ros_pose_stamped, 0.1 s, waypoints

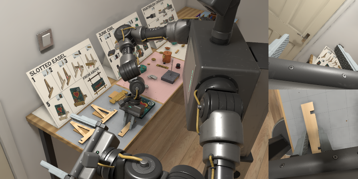R 364 -71 865, 15 31 -94, 90 -43 0, 25. L 463 457 1326, 90 -42 -7, -35 -83 43, 110. Base. Camera 276 853 1791, 6 -79 -61, -100 -9 3
right_pose: {position: {x: 0.3642, y: -0.0707, z: 0.8648}, orientation: {x: -0.834, y: -0.524, z: -0.149, w: 0.092}}
right_gripper: {position: 0.0250}
left_pose: {position: {x: 0.4625, y: 0.4573, z: 1.3261}, orientation: {x: 0.731, y: 0.003, z: 0.617, w: 0.290}}
left_gripper: {position: 0.1100}
base: {forward: 0.0000, left: 0.0000, turn_left: 0.000}

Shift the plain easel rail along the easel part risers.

right_pose: {position: {x: 0.3641, y: -0.0716, z: 0.8717}, orientation: {x: -0.833, y: -0.524, z: -0.150, w: 0.091}}
right_gripper: {position: 0.0005}
left_pose: {position: {x: 0.4624, y: 0.4569, z: 1.3263}, orientation: {x: 0.731, y: 0.003, z: 0.617, w: 0.290}}
base: {forward: -0.0004, left: 0.0000, turn_left: 0.001}
